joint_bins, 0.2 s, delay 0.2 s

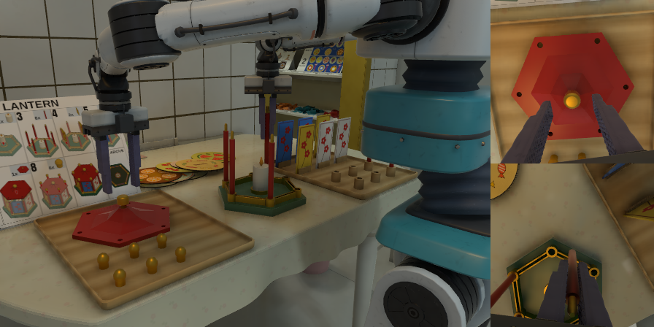R joints 90 19 -98 77 -88 82 -77, 522 -86 155, -1 0 -100, -71 -71 1, 13. L joints 78 45 -88 66 84 -81 22, 561 353 102, 0 0 -100, 0 -100 0, 56. Torso joints 393. Base. Camera -203 745 391, 67 -69 -28, -71 -70 1

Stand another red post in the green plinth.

127 123 128 121 128 129 126 0 128 128 128 128 128 128 128 111 128 128 128 128
